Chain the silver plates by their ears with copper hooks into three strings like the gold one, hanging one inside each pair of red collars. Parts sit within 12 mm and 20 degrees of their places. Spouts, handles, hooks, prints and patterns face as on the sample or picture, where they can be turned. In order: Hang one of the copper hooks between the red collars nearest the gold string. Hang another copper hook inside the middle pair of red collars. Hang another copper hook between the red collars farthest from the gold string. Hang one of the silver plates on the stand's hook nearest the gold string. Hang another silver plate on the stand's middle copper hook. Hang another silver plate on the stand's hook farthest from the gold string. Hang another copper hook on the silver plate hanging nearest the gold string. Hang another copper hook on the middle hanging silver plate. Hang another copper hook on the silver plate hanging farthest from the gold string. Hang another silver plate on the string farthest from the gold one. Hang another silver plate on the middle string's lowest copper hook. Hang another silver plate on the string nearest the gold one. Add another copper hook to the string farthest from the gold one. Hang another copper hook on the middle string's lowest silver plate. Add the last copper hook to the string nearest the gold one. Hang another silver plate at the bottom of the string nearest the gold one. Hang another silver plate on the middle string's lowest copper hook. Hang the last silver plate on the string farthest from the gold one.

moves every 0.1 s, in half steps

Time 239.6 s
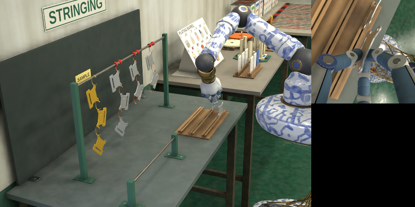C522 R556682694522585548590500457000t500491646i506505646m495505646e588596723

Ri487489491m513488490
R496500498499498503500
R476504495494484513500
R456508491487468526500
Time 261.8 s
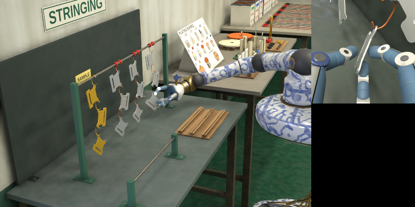C522 R494694728419518444446518582018t500483647i515509646m485509647e621658750

R539512524
R543508519
R552500514
R559490503
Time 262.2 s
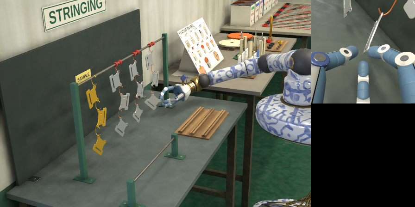C522 R503695732419518444447518583018t500483647i515509646m485509647e630659752

R568476491
R572468482
R575458474
R570458469
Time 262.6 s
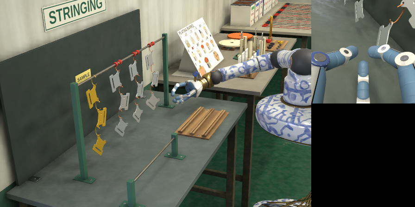C522 R517689729419518444447518583018t500483647i515509646m485509647e645654754

R545472479
R517488493
hold
hold
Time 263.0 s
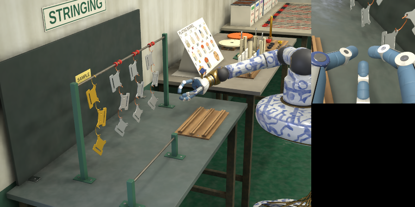C522 R523686726419518444447518583018t500483647i515509646m485509647e652651755

hold
hold
hold
hold
